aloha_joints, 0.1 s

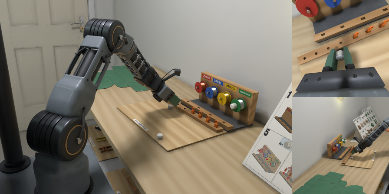R joints -39 39 92 -74 35 -72, 589 296 867, 75 -11 -66, -16 -99 -2, 21. Torso joints 402. Base. Camera -4 -639 1314, 40 84 -37, 90 -43 2
[-0.684, 0.684, 1.610, -1.297, 0.618, -1.254, 0.22, 0.402, 0.000, 0.000, 0.000]

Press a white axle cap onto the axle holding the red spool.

[-0.695, 0.742, 1.580, -1.609, 0.668, -1.002, 0.00, 0.402, 0.000, 0.000, 0.000]
